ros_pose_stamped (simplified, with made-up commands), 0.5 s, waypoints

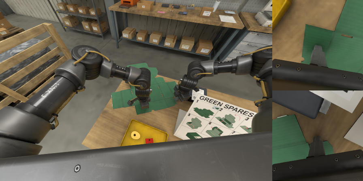R 448 -342 12, 0 -2 -100, -99 -15 0, 0. L 410 -81 23, 1 -7 -100, 99 14 0, 0. Base. Head -5 55. Camera 121 -6 639, 57 -5 -82, -9 -100 0
right_pose: {position: {x: 0.4478, y: -0.3419, z: 0.0122}, orientation: {x: 0.757, y: -0.653, z: 0.006, w: 0.006}}
right_gripper: {position: 0.0000}
left_pose: {position: {x: 0.4104, y: -0.0811, z: 0.0233}, orientation: {x: 0.654, y: 0.756, z: -0.023, w: 0.027}}
left_gripper: {position: 0.0000}
base: {forward: 0.0000, left: 0.0000, turn_left: 0.000}
head: {pan: -0.089, tilt: 0.961}

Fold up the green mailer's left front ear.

right_pose: {position: {x: 0.4479, y: -0.3421, z: 0.0101}, orientation: {x: 0.757, y: -0.653, z: 0.006, w: 0.006}}
left_pose: {position: {x: 0.4054, y: -0.0445, z: 0.0360}, orientation: {x: 0.654, y: 0.756, z: -0.009, w: 0.011}}
left_gripper: {position: 0.0005}
head: {pan: -0.088, tilt: 0.960}
